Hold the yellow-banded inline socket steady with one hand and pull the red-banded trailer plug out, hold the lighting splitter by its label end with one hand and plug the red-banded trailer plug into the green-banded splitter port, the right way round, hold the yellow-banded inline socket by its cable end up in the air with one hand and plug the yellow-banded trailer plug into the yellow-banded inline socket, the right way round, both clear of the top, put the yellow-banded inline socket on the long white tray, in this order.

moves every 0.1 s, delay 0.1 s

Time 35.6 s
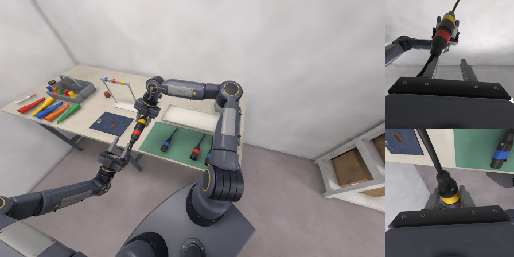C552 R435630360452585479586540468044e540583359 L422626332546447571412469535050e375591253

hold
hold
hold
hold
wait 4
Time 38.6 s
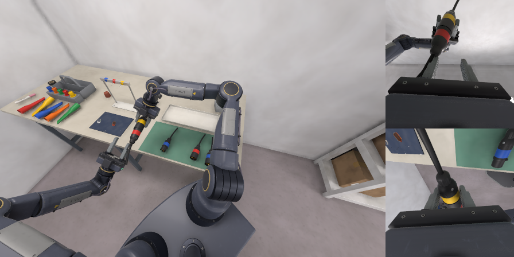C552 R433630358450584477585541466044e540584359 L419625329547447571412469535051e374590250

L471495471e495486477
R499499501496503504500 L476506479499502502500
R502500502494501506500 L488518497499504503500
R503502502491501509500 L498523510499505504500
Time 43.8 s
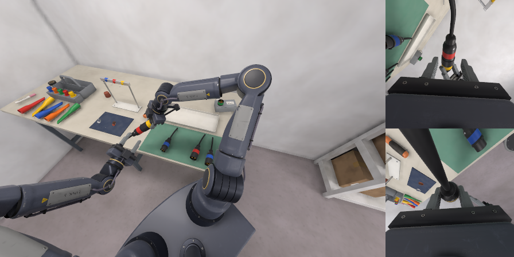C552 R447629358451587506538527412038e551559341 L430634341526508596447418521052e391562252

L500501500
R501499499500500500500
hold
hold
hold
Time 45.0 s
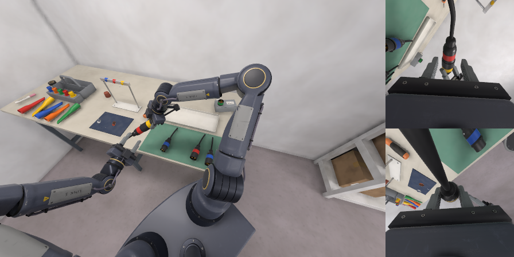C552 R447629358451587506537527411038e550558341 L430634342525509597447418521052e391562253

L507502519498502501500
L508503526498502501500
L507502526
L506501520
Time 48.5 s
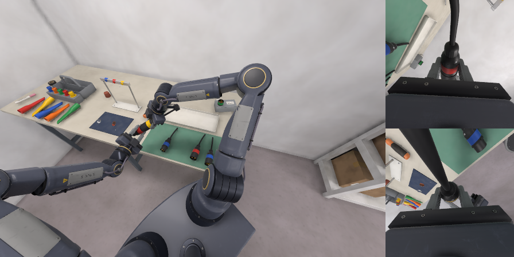C552 R447629358452587507537528411038e550557340 L434636356527511596449417524037e395565262

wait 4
R500499498500500500518
hold
hold
hold
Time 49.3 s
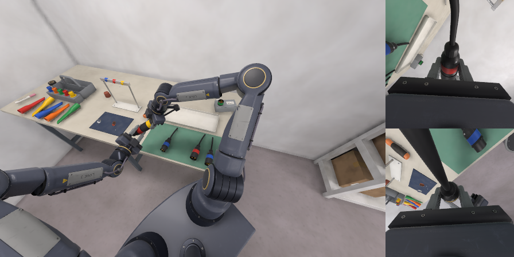C552 R447629358452587507537528411038e550557340 L434636356527511596449418524037e395565261

hold
R501500499
R502501501501499499500 L501500499498500500500
R503502503503498497500 L503501500494499500500
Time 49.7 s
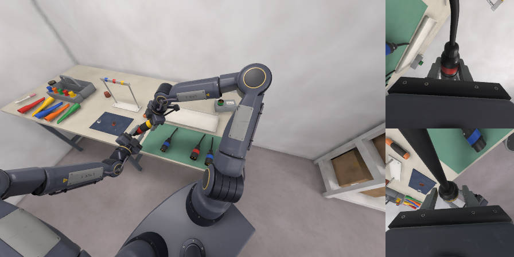C552 R447630358452587507538528412056e550557340 L434636356527512596449418525037e395565262

R505504505507496496500 L505502502490499501500
R507505506509495495500 L507503503486500501500
R508506507511496495500 L508503503484500502500
R508507507511497496500 L508503502484500502500
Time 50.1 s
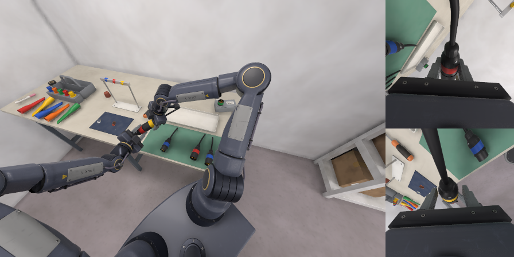C552 R450632361457589514545535418056e548556339 L436638358526530592450423539037e401558260

R508507507512497497500 L509503502484500501500
R508507508512498497500 L508503503483500501500
R507507508511499497500 L508502503484500501500
R507507507511501498500 L508502503484500501500
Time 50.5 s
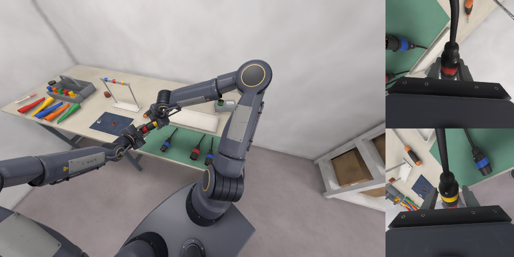C552 R453635365461588528549546426056e547552337 L439639360525552582452433557037e407553260

R507507506511502499500 L507502502485499501500
R506506505509502499500 L507501501487500501500
R504503503506501500500 L504500500492500501500
R502501501 L501500500
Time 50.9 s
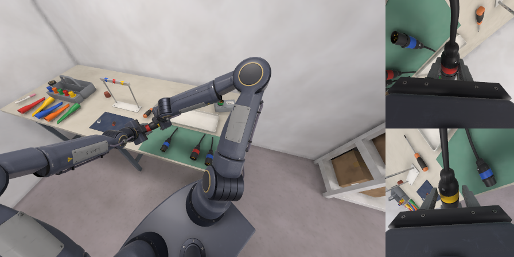C552 R455638367462584539548554431056e545550335 L442640361523566571453444568037e410551261

R500499499501500500500
R500499499 L500499499500500500500
R500499499500500500460
R500499499500500500460
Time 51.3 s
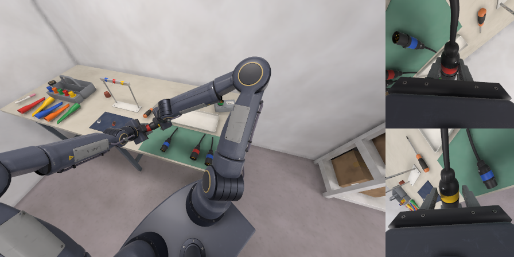C552 R455638368462584540548554431056e545550335 L442641361523567570453444568037e410551261

R500499498500500500460
R500499498500500500460
R500499498500500500490
R500499498500500500490 L500498499
R500499498500500500490
hold
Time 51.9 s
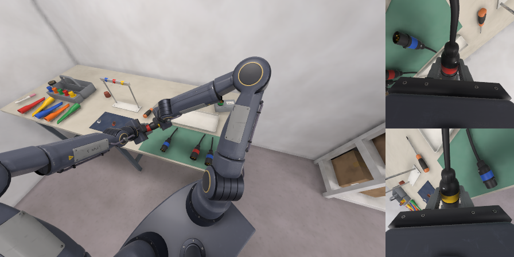C552 R455638368462584540548554431040e545550334 L442641361523567570453444569037e410552261

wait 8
R502500500501500499500 L498499499500502502500
R504500501501501499500 L496500499499504503500
R506500502 L494502496500497499500
R507500503501501498500 L492504494500491495500
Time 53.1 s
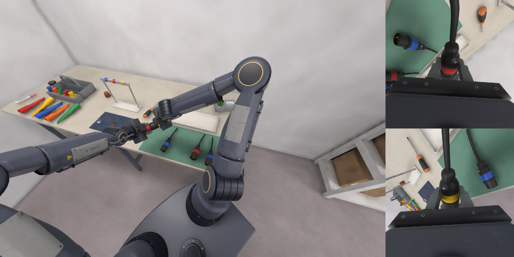C552 R455638368462583540547555431040e545550334 L442641361524567570455444570037e409552261

R510499505501502497500 L490503494499496500500
R511499506 L487502495497503505500e484507495
L486503494498499502500e493502496
R510499506 L487505492499491497500
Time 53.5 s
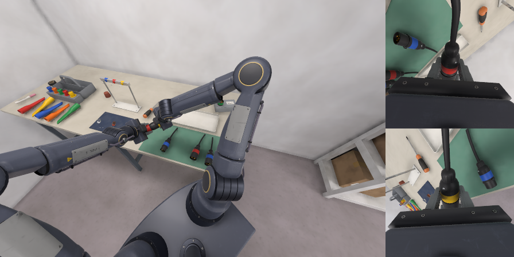C552 R455638368462584540548555431040e545550334 L442641361525567570455444569037e408553261

L487504493498496501500
R511499506502503497500 L486502495497503506500e483508495
R510499506 L485503494498499503500e493502496
L487505492499491497500
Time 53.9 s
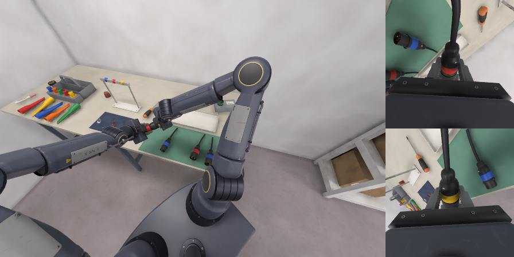C552 R455638368462584540548554431040e545550334 L442641361525567570455444569037e407554261

L488504492498496501500
L486502494497503506500
L485503494498499503500
L487505492499491497500
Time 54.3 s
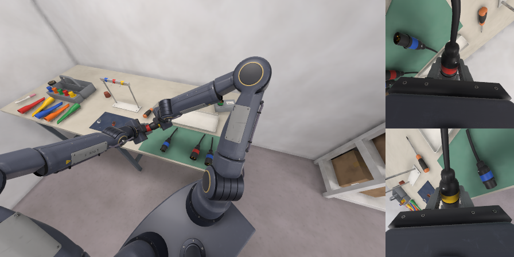C552 R455638368462583540548555431040e545550334 L442641361525568570456444570037e406554261

L488504492498496501500
L486502494497504507500
L485503494498499503500
L486505492499491497500
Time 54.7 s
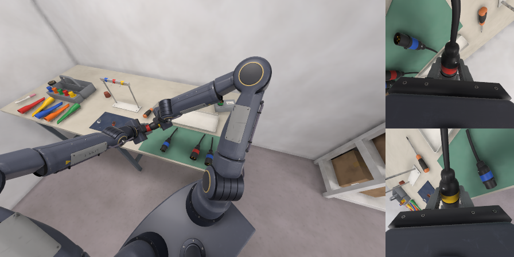C552 R455638368462583540548555431040e545550334 L442641361525568569456444570037e406554261

L488504492498496500500
L486502494497504506500
L485503494498499503500
L487505492499491498500
